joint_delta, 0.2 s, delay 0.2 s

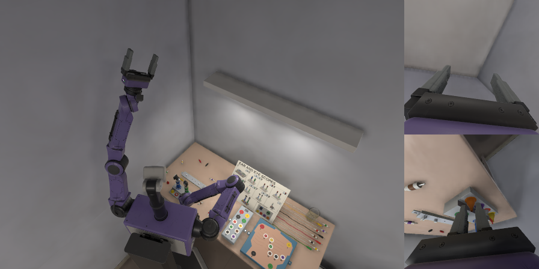R joints 97 21 52 129 -128 -65 113, 361 9 51, 41 31 -86, -60 80 0, 21. L joints 164 5 78 25 62 2 -14, 341 88 1160, 36 -32 87, 69 -54 -48, 94. Torso joints 744. Base. Camera -367 -334 1577, 66 18 -73, 26 -96 -1

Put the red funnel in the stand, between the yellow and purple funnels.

R548370603449731406587500 L500503502503498501499500 B500500500
